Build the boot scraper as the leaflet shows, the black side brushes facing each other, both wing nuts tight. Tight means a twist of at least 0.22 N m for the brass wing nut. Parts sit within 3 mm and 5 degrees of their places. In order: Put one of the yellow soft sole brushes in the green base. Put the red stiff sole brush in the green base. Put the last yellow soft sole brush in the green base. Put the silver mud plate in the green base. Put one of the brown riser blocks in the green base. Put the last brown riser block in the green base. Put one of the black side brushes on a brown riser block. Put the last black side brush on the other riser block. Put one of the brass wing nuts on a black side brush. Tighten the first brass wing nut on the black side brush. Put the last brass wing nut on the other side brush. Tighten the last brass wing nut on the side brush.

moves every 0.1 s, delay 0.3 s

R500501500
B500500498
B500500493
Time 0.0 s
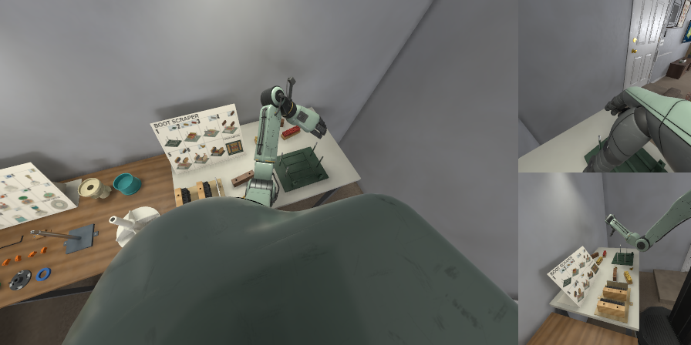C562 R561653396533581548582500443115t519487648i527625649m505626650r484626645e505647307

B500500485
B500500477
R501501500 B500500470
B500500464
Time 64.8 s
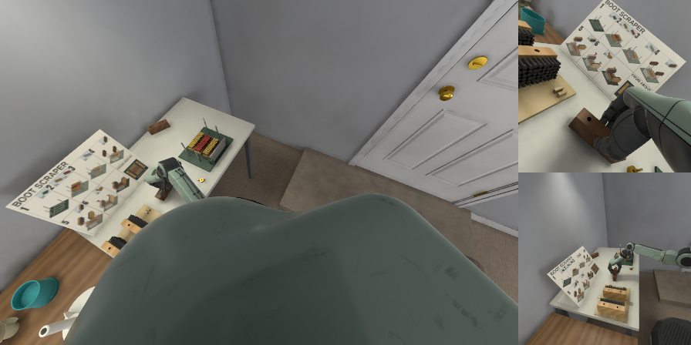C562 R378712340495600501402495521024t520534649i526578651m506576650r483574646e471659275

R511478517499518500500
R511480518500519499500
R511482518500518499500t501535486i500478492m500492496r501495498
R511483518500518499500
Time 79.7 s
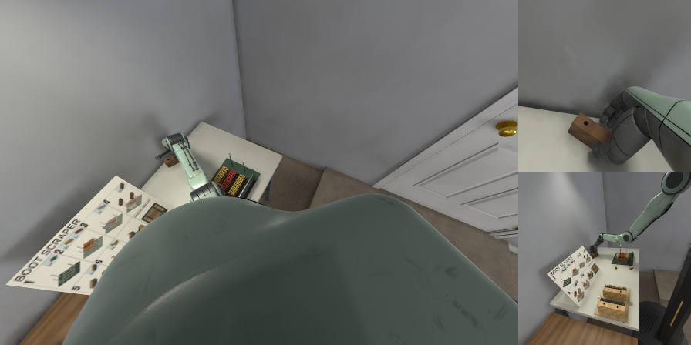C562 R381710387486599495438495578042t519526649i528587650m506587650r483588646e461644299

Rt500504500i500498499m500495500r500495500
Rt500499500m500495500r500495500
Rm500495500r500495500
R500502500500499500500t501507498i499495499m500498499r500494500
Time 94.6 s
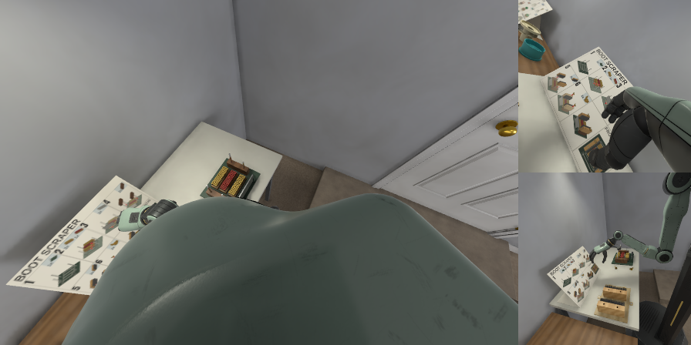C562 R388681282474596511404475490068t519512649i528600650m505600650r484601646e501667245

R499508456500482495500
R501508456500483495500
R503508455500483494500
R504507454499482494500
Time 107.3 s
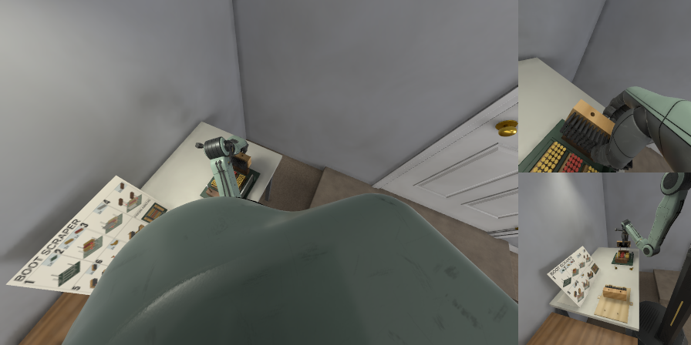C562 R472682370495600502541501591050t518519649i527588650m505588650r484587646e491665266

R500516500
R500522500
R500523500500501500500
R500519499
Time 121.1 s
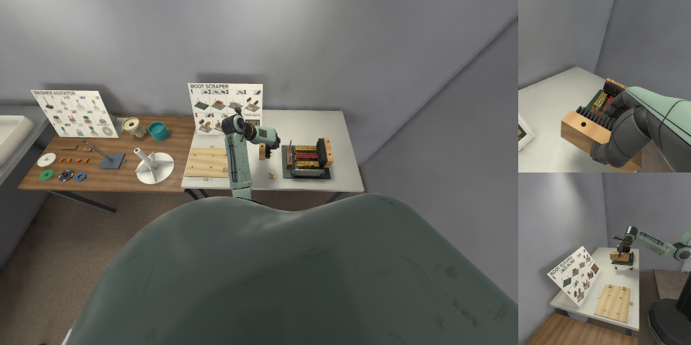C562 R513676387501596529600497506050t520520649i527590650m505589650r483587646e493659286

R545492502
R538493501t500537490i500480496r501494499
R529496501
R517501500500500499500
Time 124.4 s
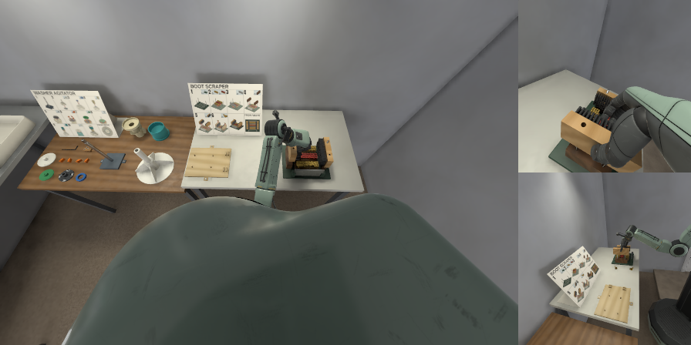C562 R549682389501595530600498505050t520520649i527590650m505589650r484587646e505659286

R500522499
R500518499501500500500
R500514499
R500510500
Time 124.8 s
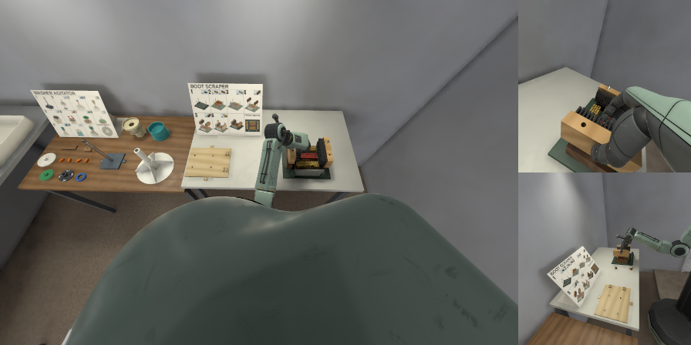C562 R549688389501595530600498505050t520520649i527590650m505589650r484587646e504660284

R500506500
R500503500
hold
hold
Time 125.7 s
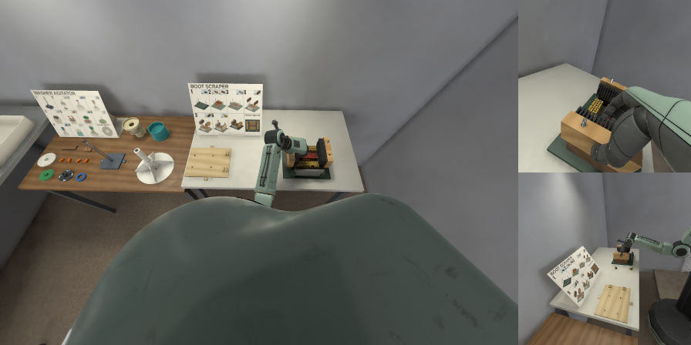C562 R550696389501595531600498505050t519520649i527590650m505589650r484587646e504660282

Rt500500499i500501500m500501500r500501500
Rt500498500i500503500m500503500r500503500
Rt500494500i500506500m500507500r500508500
Rt500495500i500506500r500509500
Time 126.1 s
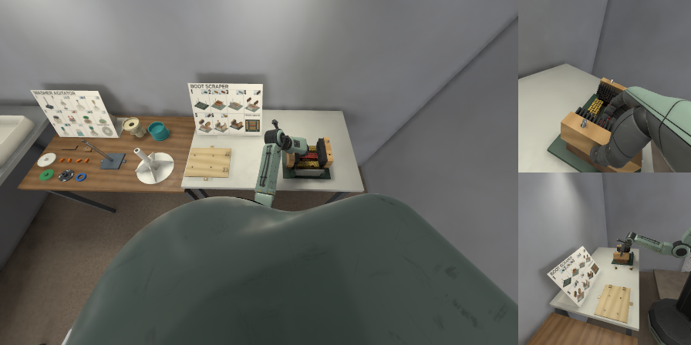C562 R550695389501595531600498505054t519518649i527592650m505590650r484589646e504660283

Rt500498500i500503500
R499493500t500501500
R500482500r500500499
R500468499500499500500
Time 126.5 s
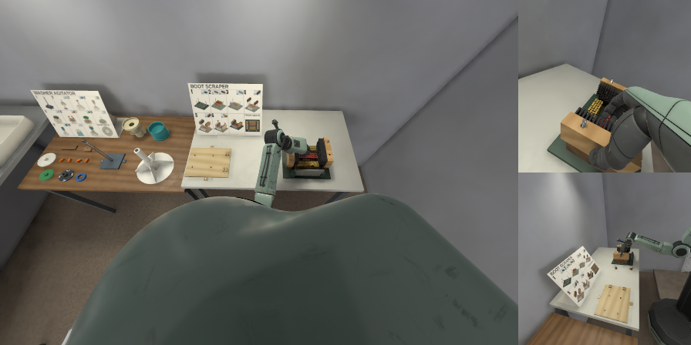C562 R550695389501595531600498505066t519513648i527598650m505597650r484597646e504660283

R499458497499499500500
R495467487497496499500
R490485474495491498500
R488497469495490497500
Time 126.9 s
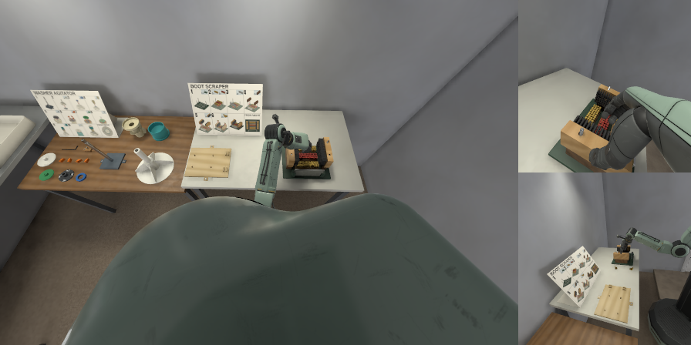C562 R550687389500595531600498506065t519514648i527598650m505598650r484598645e504660284

R489500472495491498500
R492502480496493499500
R495503488497496499500
R497503494498498500500
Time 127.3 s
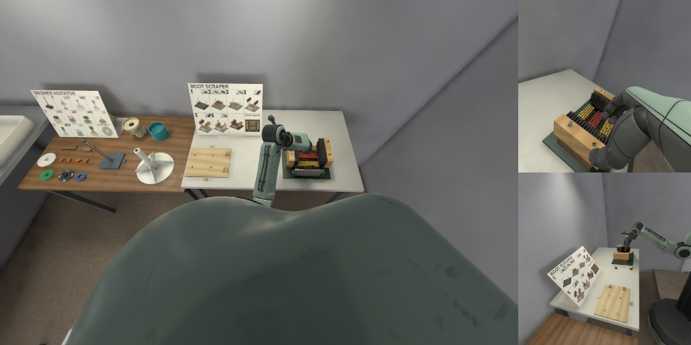C562 R546677379501597526598495516065t519514649i527598650m505598650r484598645e503662278

hold
R500501500500500500500
hold
hold
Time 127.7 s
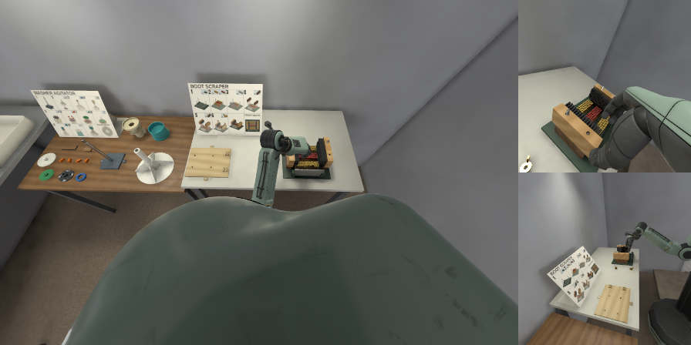C562 R544678373500598522597495524065t519514649i527598650m505598650r484598645e502664273

Rt500499500i499502500m501498499
Rt500492501i498510501m501482492r500489498
Rt500482501i495519501m501465473r501468484
Rt501480500i494518499m502462453r502453455
Rt500482498i495515497m503476453r502467446
Rm501491475r502486457
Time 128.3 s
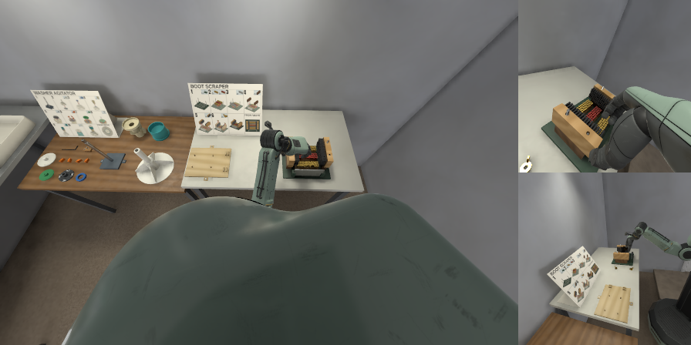C562 R544678373500598522597494524065t519513649i527599650m505596649r484598645e502664273

Rm500497492r501498480
Rm500500495
Rr500500498
hold
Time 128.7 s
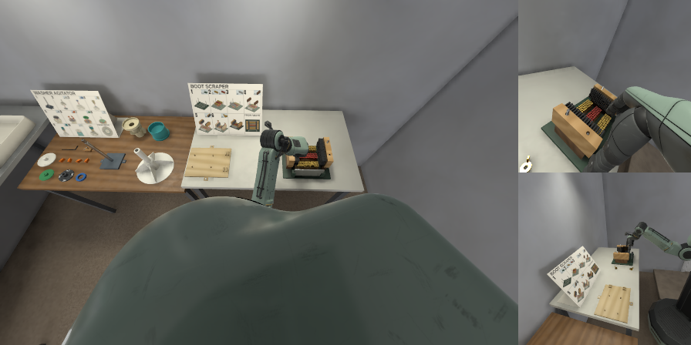C562 R544678373500598522597494524080t519488648i520621650m508552594r486549587e502664273

hold
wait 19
R498503499499499500500t500506501i499497501
R495506497499498499500t500510501i499494501
R492508496498496499500t500512501i500491501
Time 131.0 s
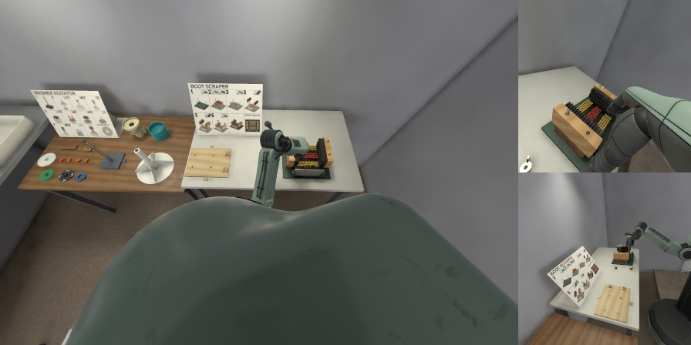C562 R544678373500598522597494524082t519487647i520623649m508552590r487548580e502664273

R490510494497495499500t500511500i500491500
R487512493496494499500t500510500
R486514493496494499500t500510500
R485515492496493500500t500509497i500497499
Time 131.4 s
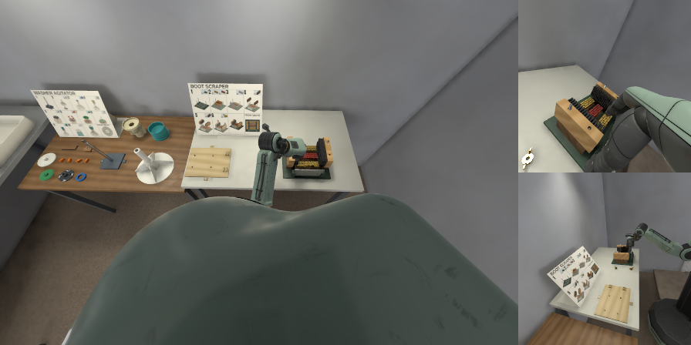C562 R541680371501598519596494528064t519499649i519611652m508552590r487548580e501664271

R484515492495493500500t500510490i500493500
R485514492496493499500t502510484i500490495
R486515492496492499500t502508485i500490490
R487515493496492500500t502506490i502491485
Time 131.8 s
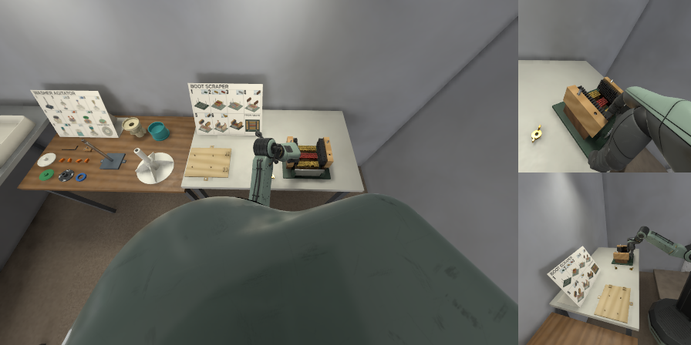C562 R535686367500599513592495538049t520512647i519607650m508552590r487548580e500665266

R488516494496492500500t501507495i503492485
R489516495497492500500t500507498i502492491
R490516495497493500500t500504499
R490518495497493500500t500499500i500497499
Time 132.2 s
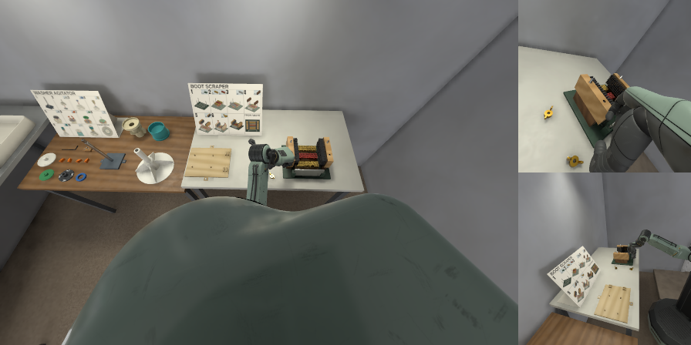C562 R529692364501600506587496549030t522523630i521592637m508552590r487548580e499666261

R491519495498493501500i500496500
R493520496498494501500t500501500
R496519497499496500500t500501500i500499500r500500499
R497517499500498500500t501507499i501495498m500500498r500501497
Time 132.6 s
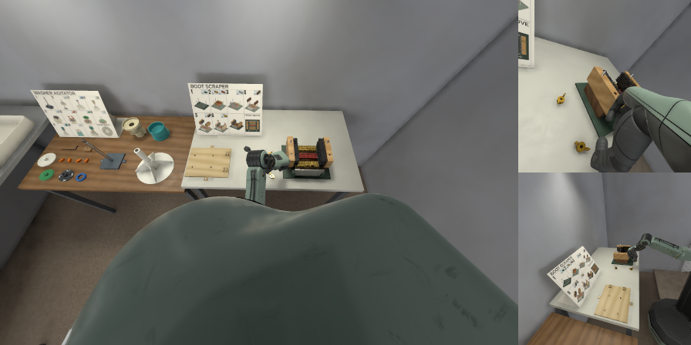C562 R524699361500600502581499559023t522527629i522586630m508552590r487548580e498667257

R498516500500499500500t500502500i500499500m500500501r500500499
R500515500t500502499i500497499m500500499
R500512499t500499501i500502501m500500501r500500502
R500510499r500500501
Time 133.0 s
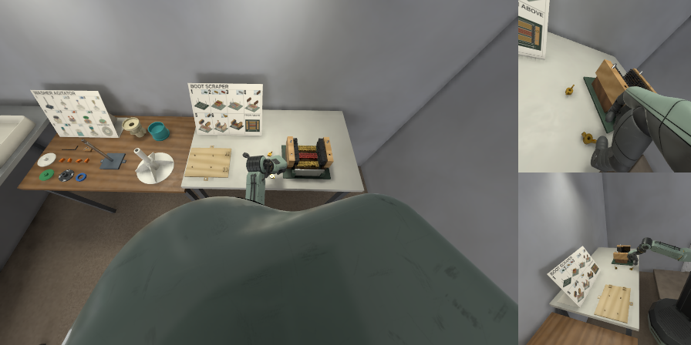C562 R522707360500600500577500563017t523531628i523581630m508552588r487549578e498667253

R500508500
R500505500
R500504500
hold
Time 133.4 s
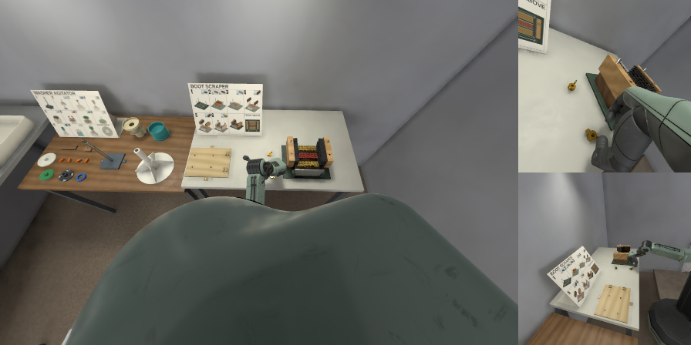C562 R522712360500600500577500564018t522530629i523582630m508552589r487548580e498667252

hold
hold
R500512501
R500523501
R499525501
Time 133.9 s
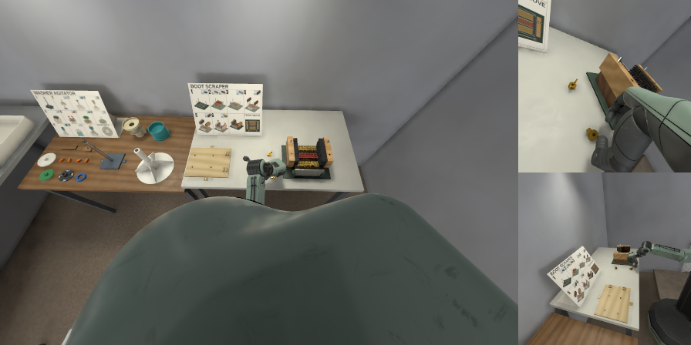C562 R522713360500600500577500563018t522530629i523582631m508552590r487548580e498667252

R499522501t500502500i500498500
R500517501t500506500i500495500
R500512500i500495500
R500507500i501495500
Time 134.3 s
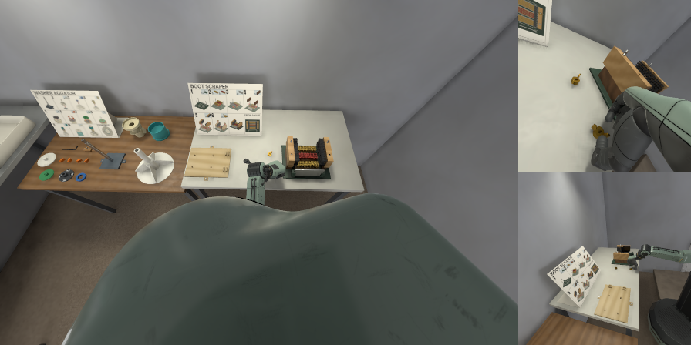C562 R522720360500600500577500563018t522530629i523582631m508552590r487548580e498667252

Ri501495500
Rt500496499i501495500
Ri500495500
Rt500500499i500499499
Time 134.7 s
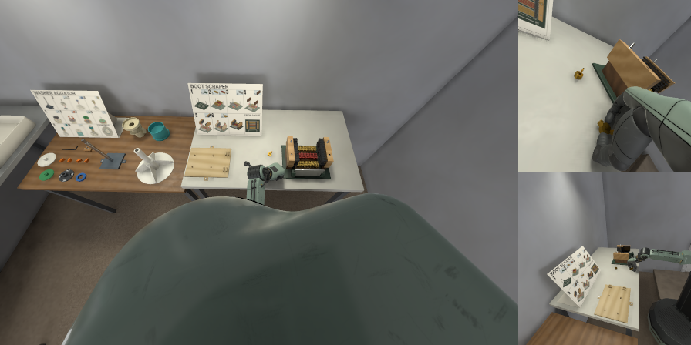C562 R522725361500600500577500563010t523536629i523577630m508552589r487548580e498667252

Rt500505499i500498499m500500498r500500497
Rt500507498i500497498m500500496r500500496
hold
Rt500505498i501495498m500500496r500500497
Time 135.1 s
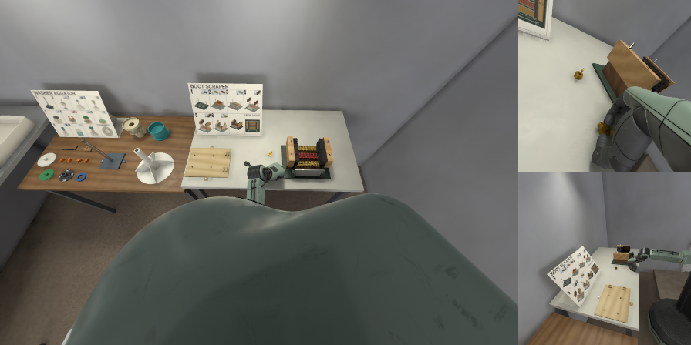C562 R522725361500600500577500563010t522533628i524572630m508552589r487548580e498667252

Rt500503500i500496499m500500496r500500497
Rt500501500i500498500m500500496r500500497
Rm500500497r500501497
R500500500t500502499i500497499m500501498
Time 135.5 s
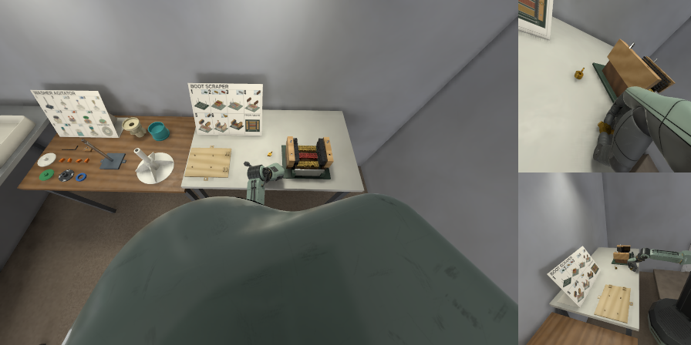C562 R522726361500600500577500563007t522537628i524573630m508552585r487548575e498667252

R500493500i501496499m500501498r500501498
R500483500m500501498r500501498
R500477500t500501499i500497499m500500499
R500475500m500500501r500501500
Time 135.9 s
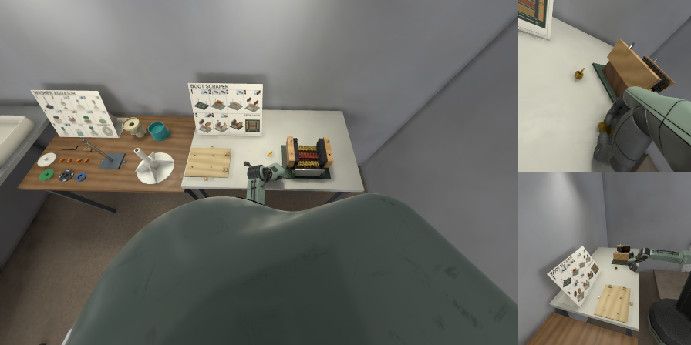C562 R522725361500600500577500564007t522536628i524573630m508553580r487549572e498667252

R500475501r500500501
R500474501t501502499i501496498
R502470501i501497498
R504464502499499500500t500502499i501496498m500500499r500500499
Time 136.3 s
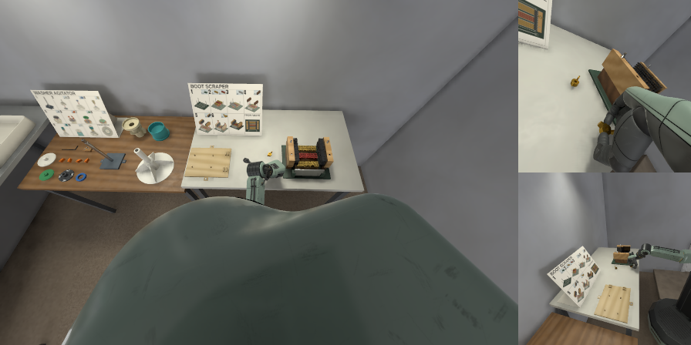C562 R522716361500600500577500563008t522536628i524573631m508553579r487550570e498667252

R512460506499496500500
R522460511500493500500t500503499i501495498m500500498r500501498
R533469517500490501500t500504499m500500498
R542481521500488500500t500505498i500494497m500500498r500501498
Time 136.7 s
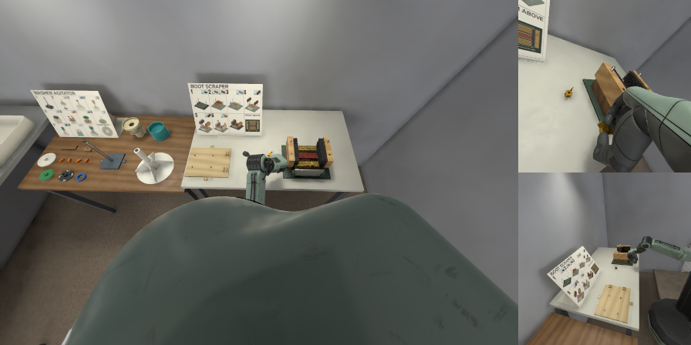C562 R522704361500600500577500564008t523536628i524573630m508553580r487550571e498667255

R546489523500487499500
R547494523500485500500t501506498i501494498
R547497523500484500500m500501499
R547498524501484499500
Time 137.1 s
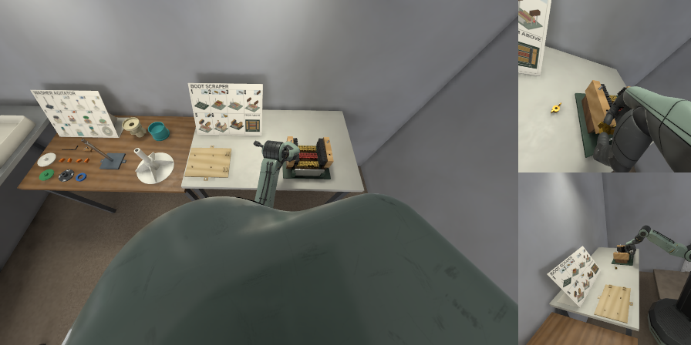C562 R536687368500600500567500575007t522536629i524572630m508553577r487551568e502665265

R547499524501484499500
R547501523501484500500
R548501524501483500500
R547501524501484500500
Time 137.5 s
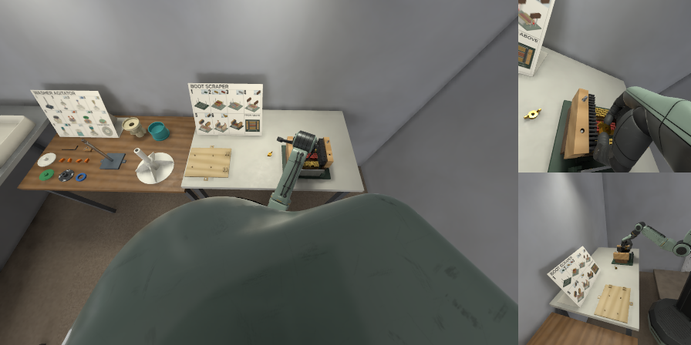C562 R557685379500600499546501589008t522537629i524572631m508554576r487552568e513661278

R544501522502486499500
R540501520502487499500
R533501517501489500500
R528502514501491500500
